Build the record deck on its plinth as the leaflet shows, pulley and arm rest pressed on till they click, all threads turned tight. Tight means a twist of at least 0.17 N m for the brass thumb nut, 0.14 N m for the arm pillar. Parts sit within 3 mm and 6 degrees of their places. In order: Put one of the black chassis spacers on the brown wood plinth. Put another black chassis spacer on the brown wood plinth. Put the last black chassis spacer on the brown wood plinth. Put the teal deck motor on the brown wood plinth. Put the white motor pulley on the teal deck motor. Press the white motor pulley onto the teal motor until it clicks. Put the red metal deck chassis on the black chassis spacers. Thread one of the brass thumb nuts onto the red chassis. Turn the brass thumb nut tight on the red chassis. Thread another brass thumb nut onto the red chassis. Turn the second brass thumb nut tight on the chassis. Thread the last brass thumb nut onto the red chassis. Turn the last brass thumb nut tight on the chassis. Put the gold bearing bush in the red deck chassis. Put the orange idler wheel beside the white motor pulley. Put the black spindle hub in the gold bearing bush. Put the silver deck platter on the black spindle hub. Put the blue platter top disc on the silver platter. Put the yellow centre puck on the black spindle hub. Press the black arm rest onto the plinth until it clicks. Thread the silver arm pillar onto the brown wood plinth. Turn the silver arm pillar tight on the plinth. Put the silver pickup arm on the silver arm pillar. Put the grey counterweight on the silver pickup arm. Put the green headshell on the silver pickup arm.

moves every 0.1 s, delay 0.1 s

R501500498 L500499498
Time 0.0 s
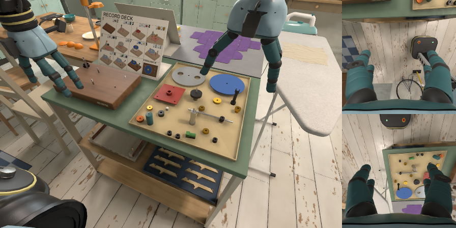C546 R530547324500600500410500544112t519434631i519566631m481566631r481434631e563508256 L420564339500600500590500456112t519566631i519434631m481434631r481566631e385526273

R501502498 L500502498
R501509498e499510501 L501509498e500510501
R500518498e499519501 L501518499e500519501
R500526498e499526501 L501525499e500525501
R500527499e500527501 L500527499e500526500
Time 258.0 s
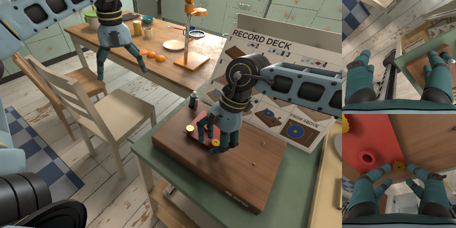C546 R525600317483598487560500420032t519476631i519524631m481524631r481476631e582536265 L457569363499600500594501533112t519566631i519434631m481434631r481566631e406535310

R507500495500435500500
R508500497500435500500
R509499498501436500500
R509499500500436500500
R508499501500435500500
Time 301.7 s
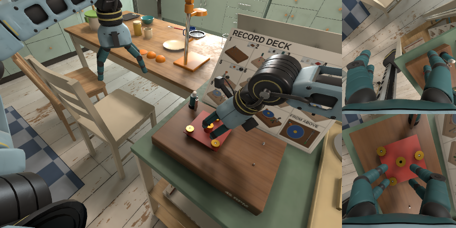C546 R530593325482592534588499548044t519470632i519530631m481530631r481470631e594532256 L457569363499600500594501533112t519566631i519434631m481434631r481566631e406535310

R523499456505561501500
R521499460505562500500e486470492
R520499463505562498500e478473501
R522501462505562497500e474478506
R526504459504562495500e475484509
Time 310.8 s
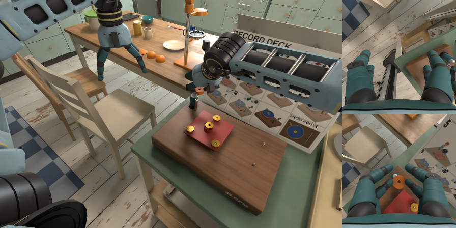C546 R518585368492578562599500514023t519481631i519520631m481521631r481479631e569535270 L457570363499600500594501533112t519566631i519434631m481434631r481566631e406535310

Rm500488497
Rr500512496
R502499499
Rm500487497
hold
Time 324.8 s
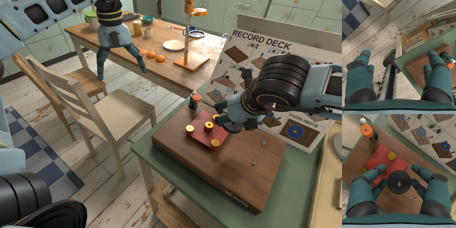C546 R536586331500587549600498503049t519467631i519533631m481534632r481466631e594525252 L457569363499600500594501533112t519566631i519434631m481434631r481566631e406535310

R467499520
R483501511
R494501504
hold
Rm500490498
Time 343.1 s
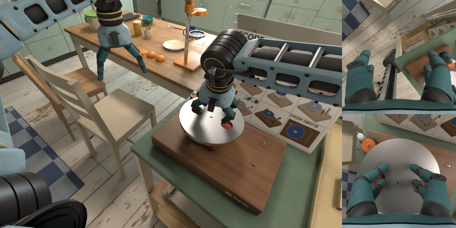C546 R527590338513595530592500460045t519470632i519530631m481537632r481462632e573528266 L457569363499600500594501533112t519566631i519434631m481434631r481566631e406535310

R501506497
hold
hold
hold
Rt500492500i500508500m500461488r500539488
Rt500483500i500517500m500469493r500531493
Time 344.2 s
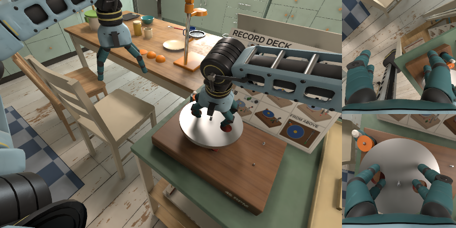C546 R527593338513595530592500460077t519453632i519546631m481538632r481462632e573529267 L457569363499600500594501533112t519566631i519434631m481434631r481566631e406535310

Rm500479497r500522496
Rm500480497r500521496
Rm500482498r500519497
Rm500484498r500517497
R500499498500500501500m500486498r500516498
Rm500487498r500514498
Rm500489498r500513498
Rm500490499r500511499
Rm500492499r500510499
Rm500493500r500508499
Rm500495500r500506499
Rm500496500r500505499
Rm500497500r500503500
Rm500499500r500502500
Rm500501500r500500499
Rm500501500r500499500
Rm500502500r500498500
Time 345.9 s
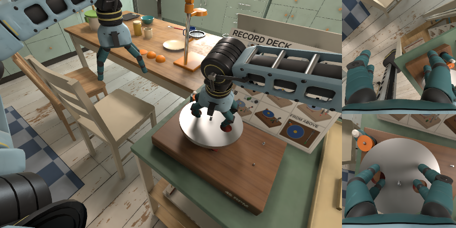C546 R527593338512595529592501460078t519453632i519547631m481540631r481460631e573530267 L457569363499600500594501533112t519566631i519434631m481434631r481566631e406535310

Rm500503500r500497500
Rm500505500r500496500
Rm500505500r500495500
Rr500494500
Rr500494500
hold
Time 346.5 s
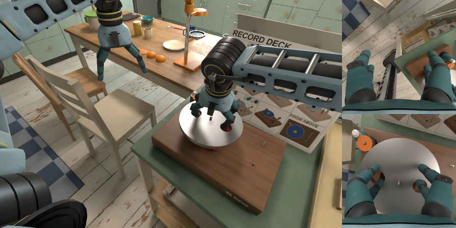C546 R527592338512595529591501460078t519453632i519547631m481545632r481456631e573530267 L457569363499600500594501533112t519566631i519434631m481434631r481566631e406535310

Rt500496500i500504500m500506500r500492500 L501499498i500501500m500501500r500499500
R500491498t500484500i500516500m500517500r500478499 L509501497502503500500t500499500
R500480498t500483500i500518500m500518500r500474497 L520503496504507501500
R504478496502497499500r500477495 L537507494508515502500
R509484494505492498500r500492498 L552510492513524502500
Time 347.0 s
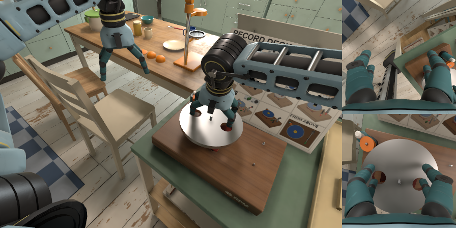C546 R527590338512595530592501460104t519439632i519559632m481559632r481437632e573528266 L460570362499600502595500530112t519565631i519435631m481435631r481565631e407534311

R517494490514480496500r500504501 L564512489518533501500
R524499487523467495500 L570511487522539499500
R528501483530456497500r500506502 L568508485525545495500e509498504
R529502480533451500500e576517439 L562503484526548491500
R535502475530454504500e572527429 L551501485524547488500
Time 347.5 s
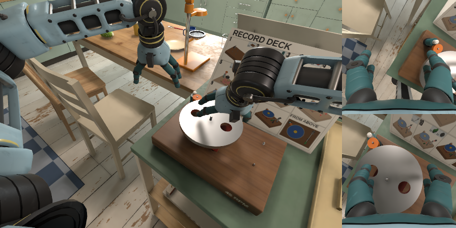C546 R535586335501583555600502496112t519435632i519565631m481565632r481433631e591525255 L487575359505596529598501480112t519565631i519435631m481435631r481565631e414532315

R542502471525461507500e560530423 L541500488520544486500
R549501470519469508500e545527423 L537502490517542484500
R554497471515477508500e532534427 L538504491515542481500
R555494473512484507500e522543434 L542505492513543479500
R548498476507490505500e513539448 L551504491511543477500
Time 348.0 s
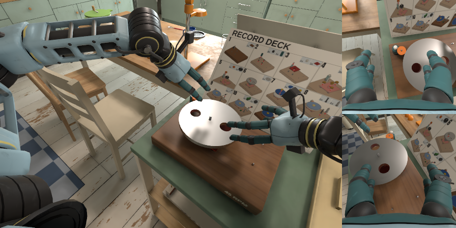C546 R553586324456557570585501553112t519435632i519565631m481565632r481435631e617538222 L509576355549578538562500421112t519565631i519435631m481435631r481565631e408538314

R537504480503495502500 L560502491508542476500
R522506488 L563500492505534479500
L560500493503525483500
L548502493502514489500
L534506493
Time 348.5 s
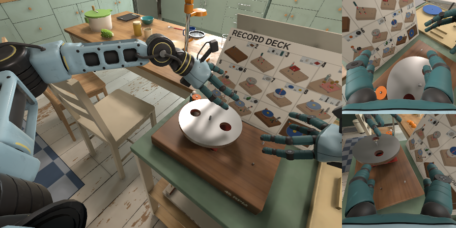C546 R567586316448550569580500560112t519435632i519565631m481565632r481435631e620549206 L536577351584555506507500400112t519565631i519435631m481435631r481565631e418547321

R499499498 L519505495
L508502497500500499500
L501500499500500499500
hold
hold
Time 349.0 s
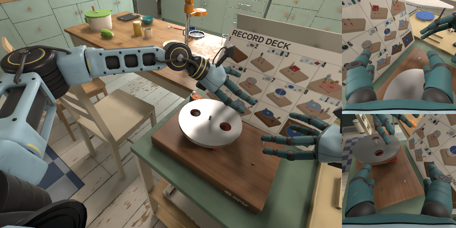C546 R567586316448550569580501560112t519435632i519565631m481565632r481435631e620549206 L546578349586551502502500400112t519565631i519435631m481435631r481565631e425549324

B500499500
B499494499
B497483496
B495470492
B493459488
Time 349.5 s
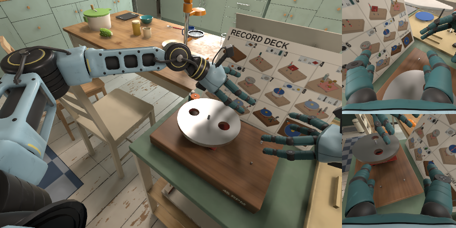C546 R568586316448551569580501560112t519435632i519565631m481565632r481435631e622549205 L546579349587550501502500400112t519565631i519435631m481435631r481565631e427549322

B492450486
B491444485
B490441484
B489442484
B490446485
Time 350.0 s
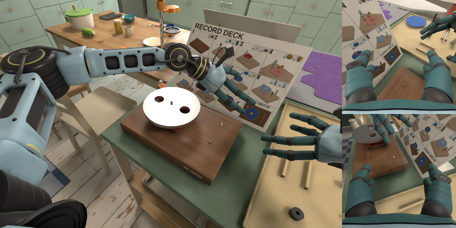C546 R567586316448550569580501560112t519435632i519565631m481565632r481435631e620549206 L545579349586550502502500400112t519565631i519435631m481435631r481565631e425549323

B492452487
B494462490
R497500502500500500500 B496473493
B498486496
B499493498
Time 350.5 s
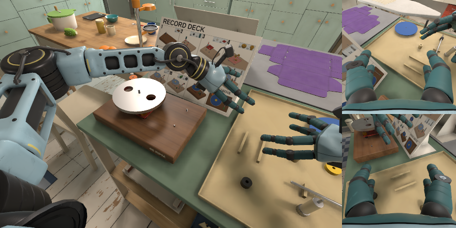C546 R567586317447550569580501560112t519435632i519565631m481565632r481435631e619549207 L545578350586550502502500400112t519565631i519435631m481435631r481565631e424550324

B499488497
B499475493
B498463490
B497453487
B496446486
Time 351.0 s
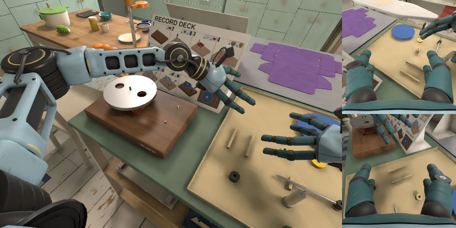C546 R568586316448550569580501560112t519435632i519565631m481565632r481435631e622549205 L546578349587550501502500400112t519565631i519435631m481435631r481565631e428549322

B496442485
B496442484
B496444485
R499499499 B497450486
B497458488
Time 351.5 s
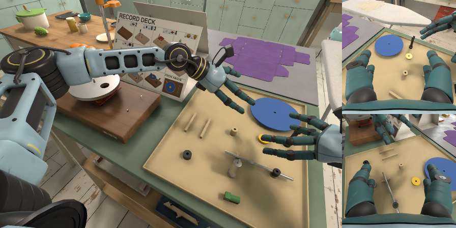C546 R567586316448550569580501560112t519435632i519565631m481565632r481435631e620549206 L545578349586550502502500400112t519565631i519435631m481435631r481565631e425549323

B498468491
B499480495
B500492498
hold
hold
